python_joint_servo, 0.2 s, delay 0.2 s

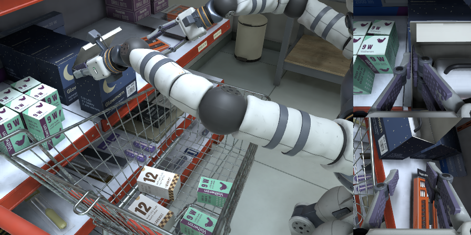R joints 126 26 88 84 69 47 -15, 634 -12 480, 74 42 -52, 65 -26 72, 47. L joints 130 27 69 57 78 37 40, 748 220 470, 87 -6 -50, -7 -100 0, 2. Torso joints 391. Camera 144 797 939, 37 -69 -62, -89 -47 0
right.servo_j([2.203, 0.454, 1.538, 1.471, 1.206, 0.820, -0.266])
right.gripper.move(0.047)
left.servo_j([2.276, 0.472, 1.205, 0.990, 1.356, 0.651, 0.690])
left.gripper.move(0.002)
torso.move(0.391)

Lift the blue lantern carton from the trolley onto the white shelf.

right.servo_j([2.202, 0.455, 1.538, 1.473, 1.204, 0.820, -0.265])
left.servo_j([2.183, 0.305, 1.299, 0.625, 1.538, 0.654, 0.382])
left.gripper.move(0.000)
